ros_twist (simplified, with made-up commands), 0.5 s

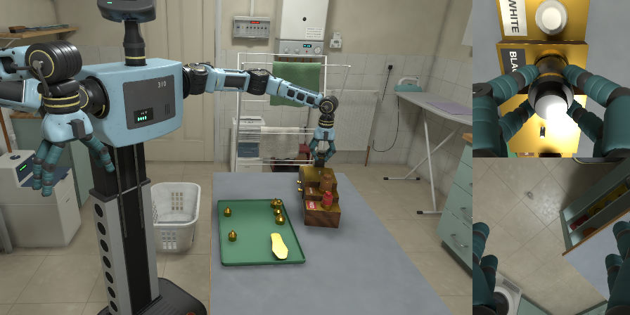R 327 -371 393, 0 0 -100, 0 100 0, 112, tips 19 -66 131, 19 66 131, -19 66 131, -19 -66 131. L 468 576 158, 0 0 -100, 85 52 0, 21, tips 19 18 131, 19 -19 131, -19 -19 130, -19 18 131. Base. Camera 936 -655 707, -54 74 -41, 80 60 4

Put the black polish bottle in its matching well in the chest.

right_twist: {linear: {x: 0.001, y: 0.000, z: 0.000}, angular: {x: 0.00, y: 0.00, z: 0.00}}
right_gripper: {position: 0.112}
right_thumb: {thumb_x: 0.000, thumb_y: 0.000, thumb_z: 0.000}
right_index: {index_x: 0.000, index_y: 0.000, index_z: 0.000}
right_middle: {middle_x: 0.000, middle_y: 0.000, middle_z: 0.000}
right_ring: {ring_x: 0.000, ring_y: 0.000, ring_z: 0.000}
left_twist: {linear: {x: 0.002, y: 0.001, z: -0.026}, angular: {x: 0.00, y: 0.00, z: 0.00}}
left_gripper: {position: 0.006}
left_thumb: {thumb_x: 0.000, thumb_y: 0.000, thumb_z: 0.000}
left_index: {index_x: 0.000, index_y: 0.000, index_z: 0.000}
left_middle: {middle_x: 0.000, middle_y: -0.002, middle_z: 0.001}
left_ring: {ring_x: 0.000, ring_y: 0.000, ring_z: 0.000}
cmd_vel: {linear: {x: 0.000, y: 0.000}, angular: {z: 0.000}}
